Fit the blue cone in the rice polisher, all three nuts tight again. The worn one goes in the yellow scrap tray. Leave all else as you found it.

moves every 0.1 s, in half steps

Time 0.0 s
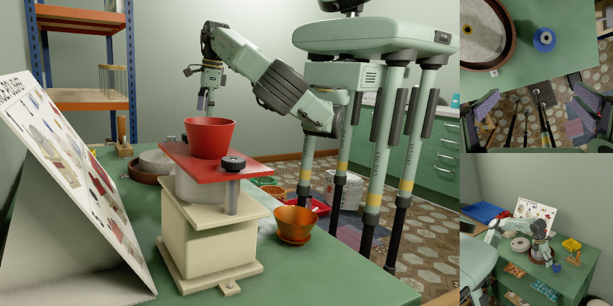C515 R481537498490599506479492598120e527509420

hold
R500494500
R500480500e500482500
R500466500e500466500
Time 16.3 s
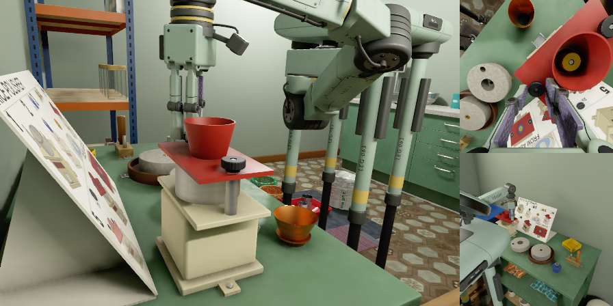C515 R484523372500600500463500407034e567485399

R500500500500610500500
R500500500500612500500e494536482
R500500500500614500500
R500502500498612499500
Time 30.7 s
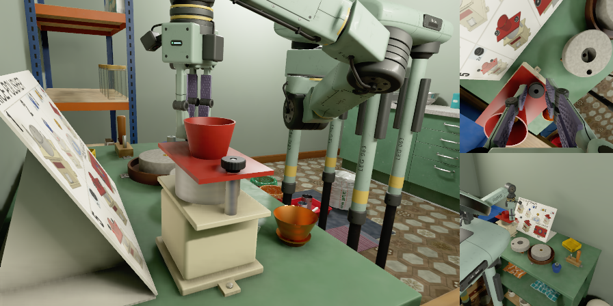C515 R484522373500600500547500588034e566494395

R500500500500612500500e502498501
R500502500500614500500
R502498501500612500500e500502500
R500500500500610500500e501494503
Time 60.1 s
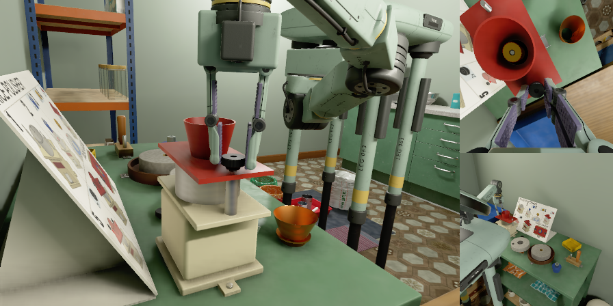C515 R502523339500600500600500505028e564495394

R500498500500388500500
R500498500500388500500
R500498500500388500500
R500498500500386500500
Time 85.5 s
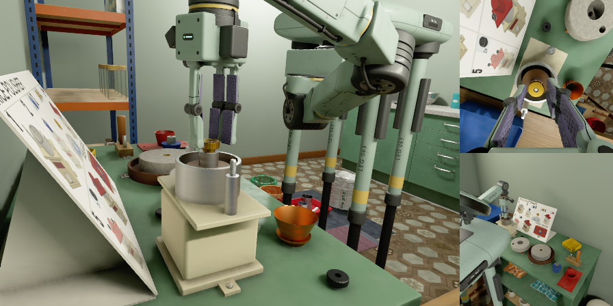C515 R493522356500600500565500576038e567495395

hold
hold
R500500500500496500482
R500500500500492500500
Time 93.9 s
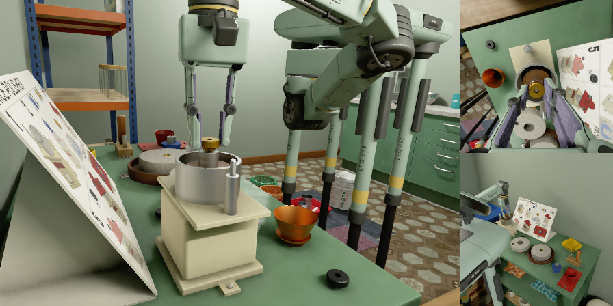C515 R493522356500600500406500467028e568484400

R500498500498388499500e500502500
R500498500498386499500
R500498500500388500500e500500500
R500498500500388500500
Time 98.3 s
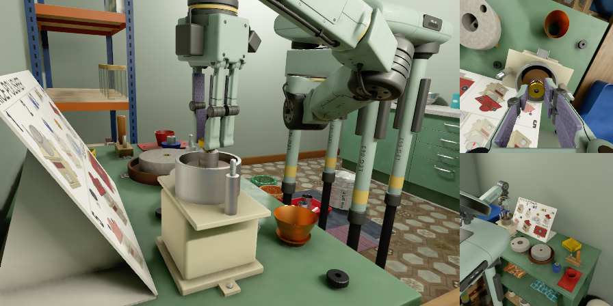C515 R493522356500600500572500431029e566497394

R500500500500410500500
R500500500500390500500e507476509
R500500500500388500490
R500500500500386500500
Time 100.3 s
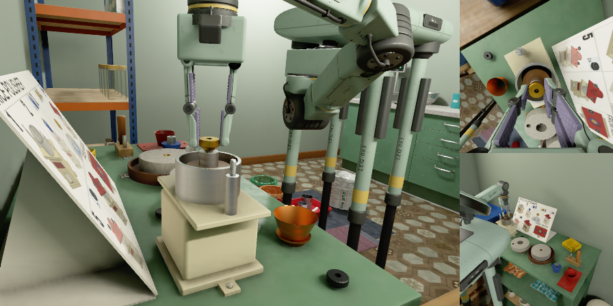C515 R493522356500600500401500487028e568484400

R500500500500386500500
R500500500500386500500e500500500
R500500500500386500500e501502498
R500500500500388500500e500500500
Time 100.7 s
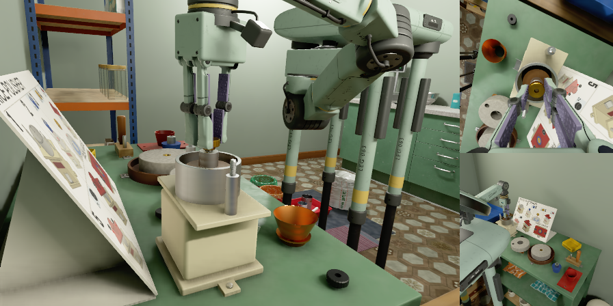C515 R493522356500600500442500419028e568484400

R500500500498388499500e501502498
R500500500500386500500
R500500500500396500500
R500500500500432500500
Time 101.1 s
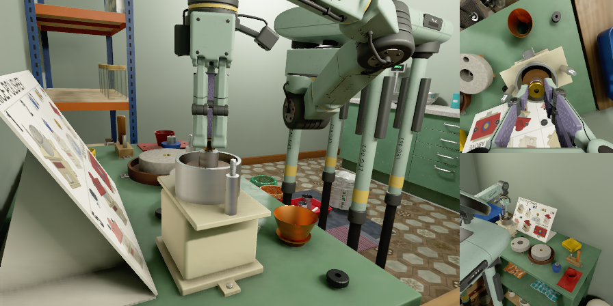C515 R493522356500600500514500401028e568483401

hold
R500500500500496500500
hold
R500500500500500500510
R500500500500504500506
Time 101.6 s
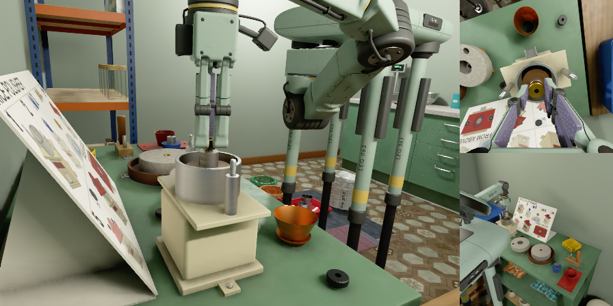C515 R493522356500600500519500402029e568482401

R500500500500514500500
R500500500500550500500
R500500500500590500500
R500500500500610500500
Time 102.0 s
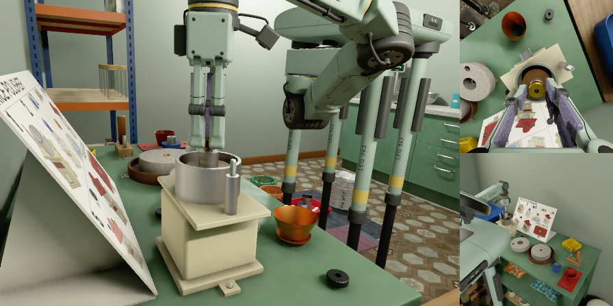C515 R493521356500600500484500401034e568484400

R500500500500610500500
R500500500498612499500
R500500500500614500500e497526488
R500500500500614500500
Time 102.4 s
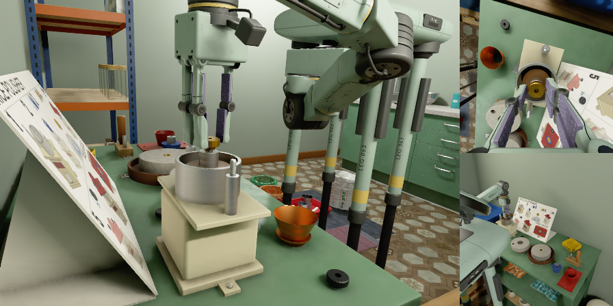C515 R493521356500600500418500443034e568489398

R500502500500614500500
R500500500500614500500
R500500500500612500500
R500500500500612500500
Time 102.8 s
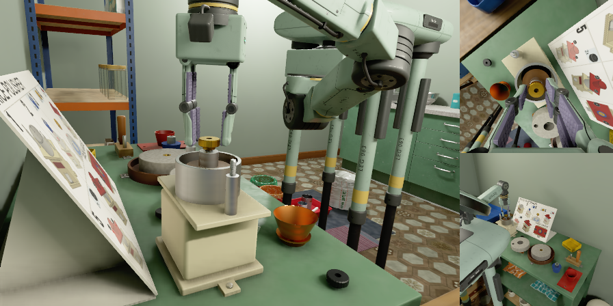C515 R493521356500600500402500521034e567493396

R500502500500612500500e499506497
R500500500500612500500e501494503
R500500500500614500500
R500500500500612500500
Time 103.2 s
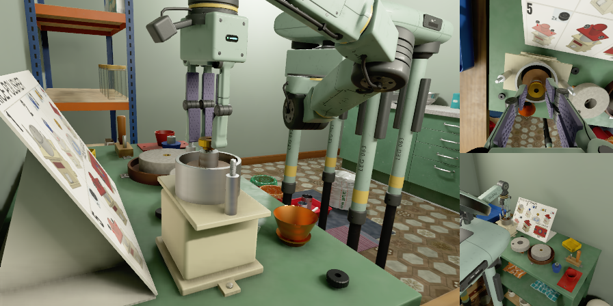C515 R493521356500600500449500586034e567494395

R498500499500612500500e502500501
R500500500500612500500
R500500500500612500500
R500500500500612500500e500504500
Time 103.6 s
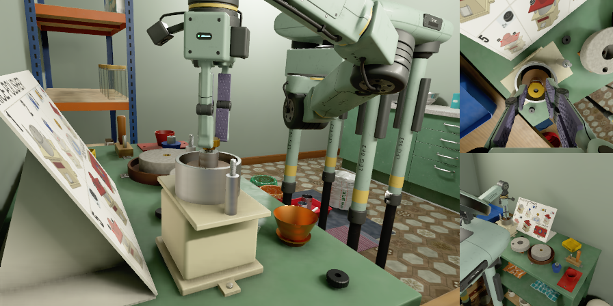C515 R493521356500600500527500596034e567495395

R500500500500614500500e504490506
R502498501500614500500
R500500500500612500500
R498502499500612500500e501496503
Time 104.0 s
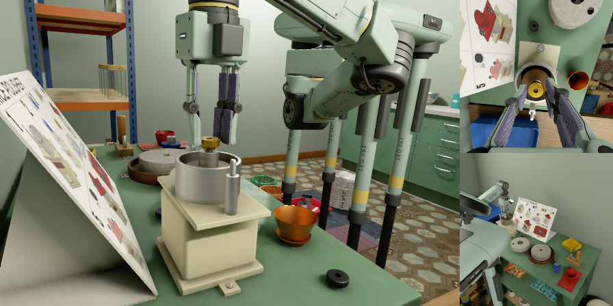C515 R493521356500600500588500547034e567495395

R500502500500614500500
R502498501500614500500
R500500500500612500500
R498502499500612500500
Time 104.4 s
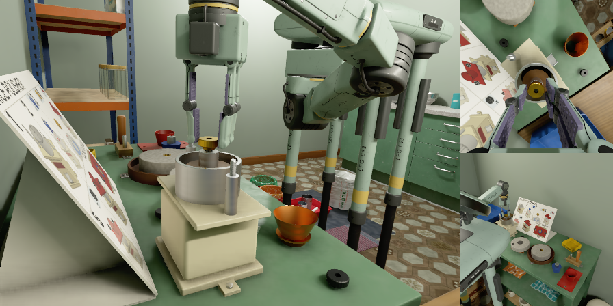C515 R493522356500600500595500468034e567496395

R500500500500606500487e497506497
R500498500500564500500
R500500500500512500500e504484506
R500500500500454500500e506472511
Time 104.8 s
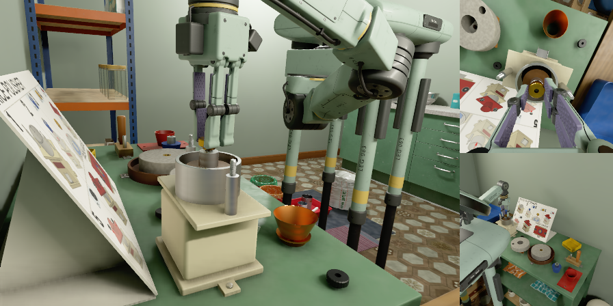C515 R493521356500600500570500428029e567496395

R500500500500410500500
R500500500500392500500
R500500500500386500490
R500500500500388500500
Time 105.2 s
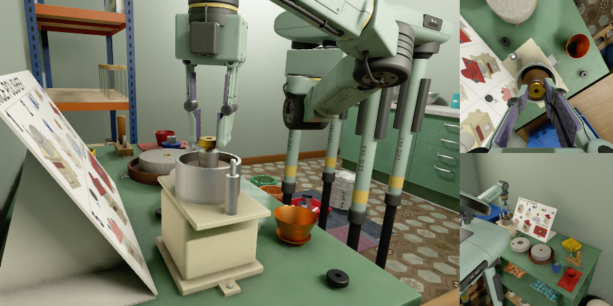C515 R493521356500600500600500491028e568491397

R500500500500388500500
R500500500500388500500
R500500500500386500500
R500500500500388500500
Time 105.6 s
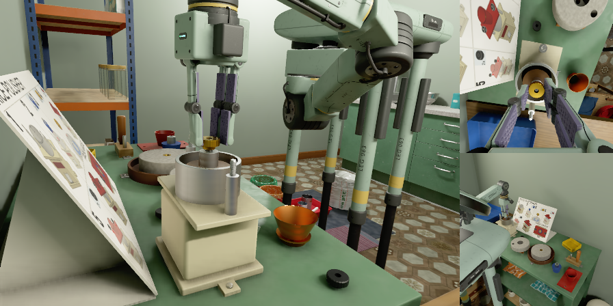C515 R493521356500600500574500567028e568487399

R500500500500390500500
R500500500500388500500
R500500500500386500500e501496503
R500500500500388500500e501512494
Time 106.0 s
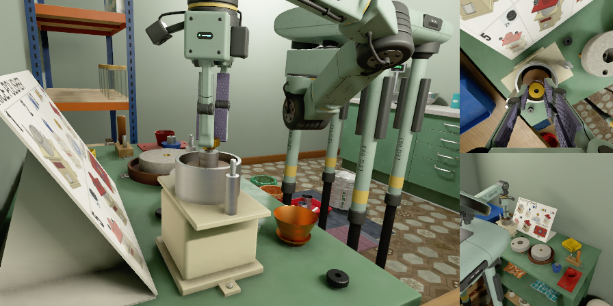C515 R493521356500600500503500600028e568484400

R500500500500388500500
R500500500500386500500e502500501
R500500500500388500500e501504498
R500500500500388500500
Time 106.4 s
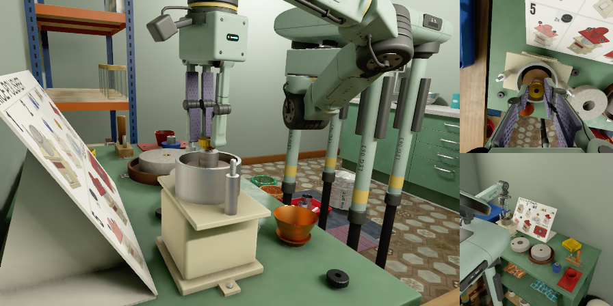C515 R493521356500600500429500571028e568485400

R500500500500386500500e502502501
R500500500500388500500
R500500500500388500500e499504497
R500500500500386500500e503504499
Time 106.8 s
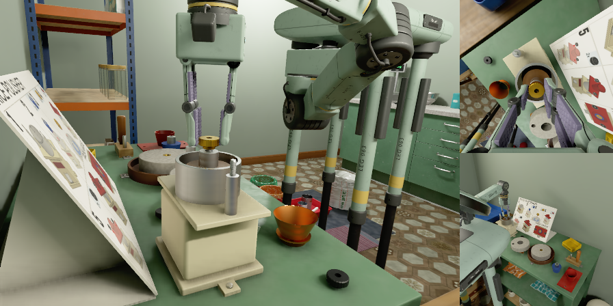C515 R493521356500600500400500496028e568484400

R500500500500388500500
R500500500500386500500e502498501
R500500500500386500500e500500500
R500500500500388500500e499504497
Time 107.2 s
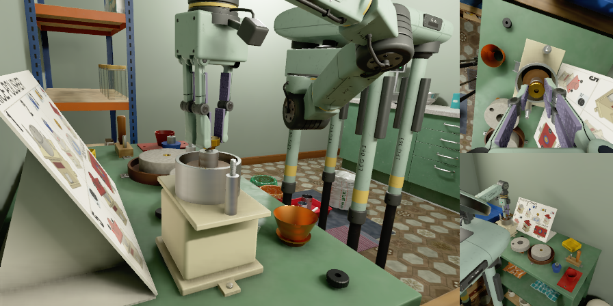C515 R493521356500600500434500425028e568484400

R500500500500388500500e499504497
R500500500500386500500
R500500500500396500500
R500500500500434500500
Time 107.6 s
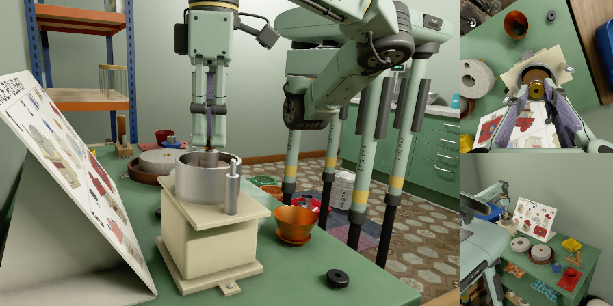C515 R493521356500600500507500400028e568482401

hold
hold
hold
R500500500500504500510
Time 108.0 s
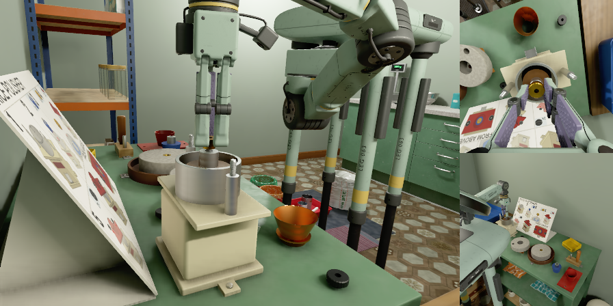C515 R493521356500600500518500402028e568482402

R500500500500514500506
R500500500500550500500
R500500500500588500500
R500500500500610500500
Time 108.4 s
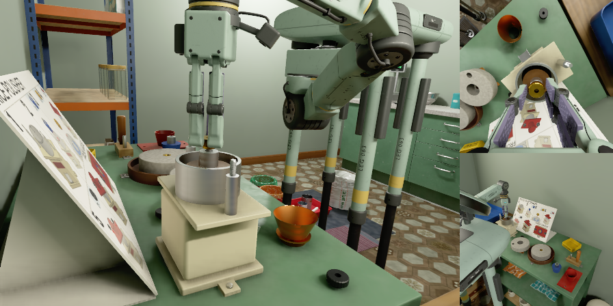C515 R493521356500600500474500403034e568484400

R500502500498612499500
R500500500498612499500
R500500500500610500500
R498500499500612500500
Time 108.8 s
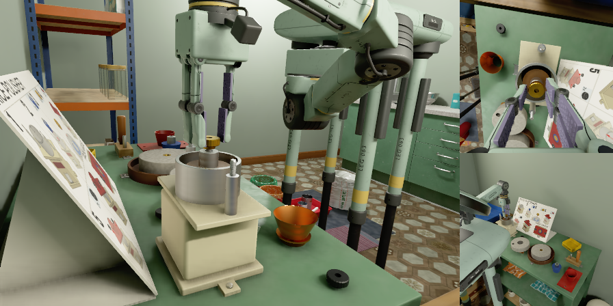C515 R493521356500600500412500452034e568488398

R500502500500614500500
R500500500500612500500
R500500500500612500500
R500500500500612500500
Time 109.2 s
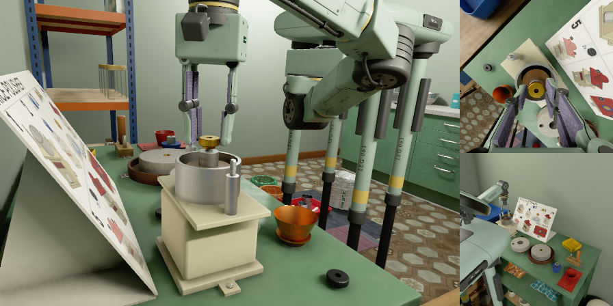C515 R493521356499600500405499532034e567492396

R500500500498612499500
R500500500498610499500e500500500
R500500500500612500500
R500500500500614500500
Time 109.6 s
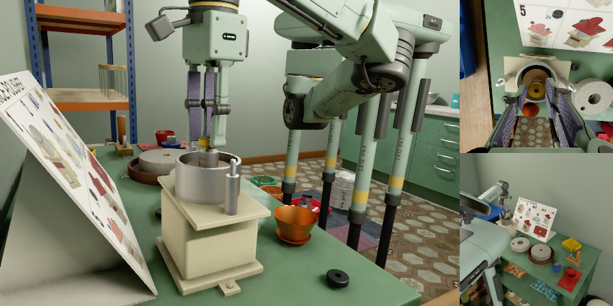C515 R493521356500600500457500590034e567494395

R500500500500614500500e498500499
R500500500500614500500e502488505
R500500500500610500500
R500500500500612500500
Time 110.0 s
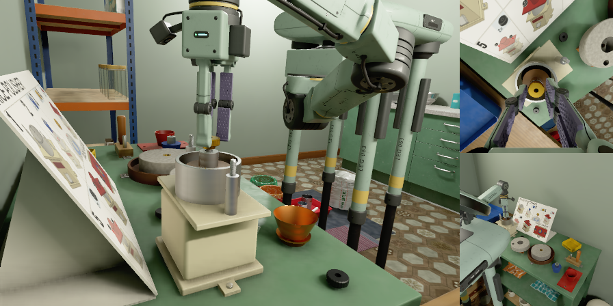C515 R493521356500600500537500593034e567494396

R500502500500614500500e500500500
R500500500500612500500
R500498500500614500500
R498500499500612500500e499496502
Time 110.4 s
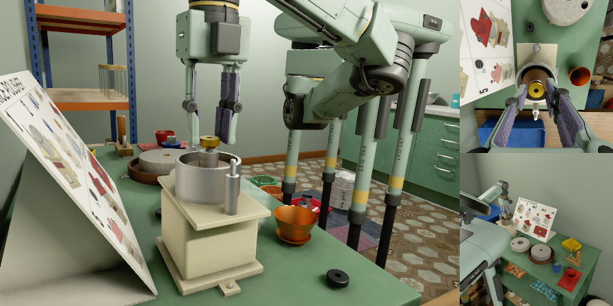C515 R493521356500600500593500536034e567495395

R500502500500612500500e502488505
R502500501500610500500
R500500500500614500500
R498500499500614500500
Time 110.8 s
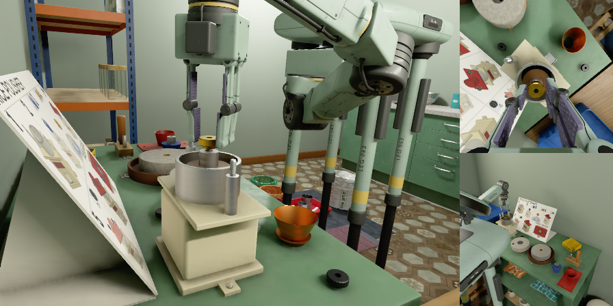C515 R493521356500600500591500458034e567495395

R500500500500604500487
R500500500500564500500
R500500500498512499500
R500500500500454500500
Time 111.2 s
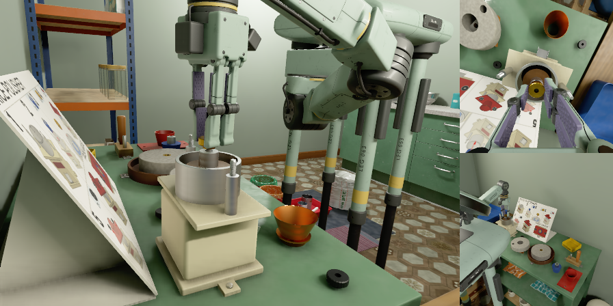C515 R493521356500600500572500431029e566497394

R502500501500412500500
R502500501500394500500
R500500500500390500500
R500500500500388500490
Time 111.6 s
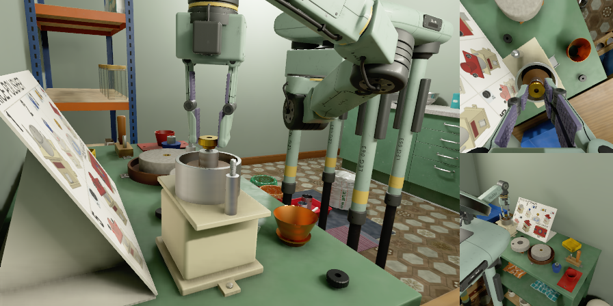C515 R493521356500600500600500500028e567494395

R500500500500390500500
R500500500500390500500
R500500500500390500500
R500500500500390500500e503474512
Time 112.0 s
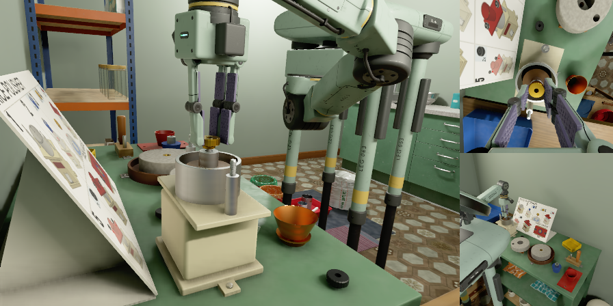C515 R493521356500600500570500571028e568491397

R500500500500390500500
R500500500500390500500
R500500500500390500500
R500500500500392500500
